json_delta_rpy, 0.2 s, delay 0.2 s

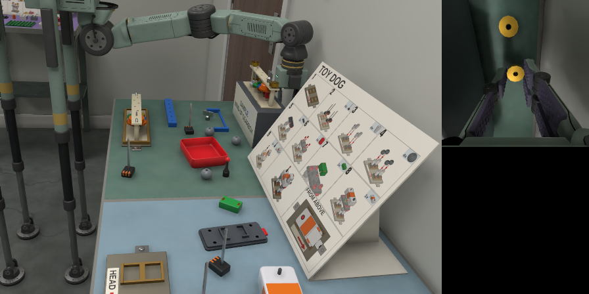R 807 -350 41, 5 0 -100, 100 -3 5, 24. Base. Camera 366 -1424 497, 20 86 -46, 98 -17 10

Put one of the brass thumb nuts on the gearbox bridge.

{"arm": {"position": {"x": -2.6, "y": 13.1, "z": 21.2}, "rotation": {"roll": 0.0, "pitch": 0.4, "yaw": -0.5}, "grip": 0.00}}
